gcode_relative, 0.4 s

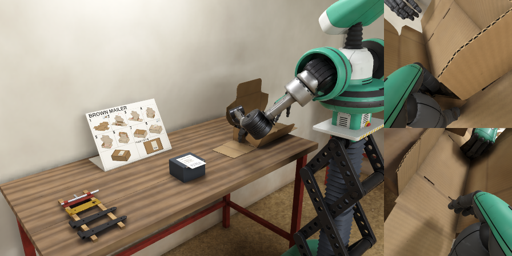R 496 -265 912, 18 -3 -98, 3 100 -2, 96, tips 15 -13 122, 21 104 125, 4 105 126, -13 107 122, -28 104 102. L 502 81 869, 31 2 -95, -10 99 -1, 0, tips 18 -35 124, 21 -48 125, 5 -50 123, -12 -51 120, -27 -49 109. Base. Camera -637 1364 1559, 72 -60 -34, -64 -76 -3

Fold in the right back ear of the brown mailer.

T1 G91 G1 X56.4 Y-33.3 Z-0.8 A-1.1 B-6.2 C3.1 S96.0
T1 M100 (thumb) 0.0 -8.0 -0.3
T1 M100 (index) 1.0 8.9 -2.5
T1 M100 (middle) 0.0 5.7 -0.7
